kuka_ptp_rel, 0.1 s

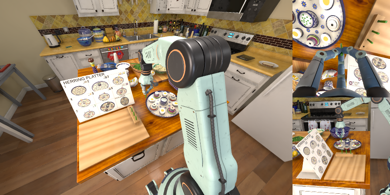R joints 8 21 85 1 66 -82, 512 -72 161, 0 0 -100, 28 96 0, 2, tips 0 -8 146, 8 5 147, -9 5 146. Torso joints 276. Base. Camera 45 172 616, 64 -33 -70, -47 -89 0

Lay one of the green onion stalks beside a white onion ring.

PTP_REL {A1 2.39, A2 0.31, A3 -0.28, A4 0.33, A5 0.03, A6 -2.50}
GRIP(0.0)
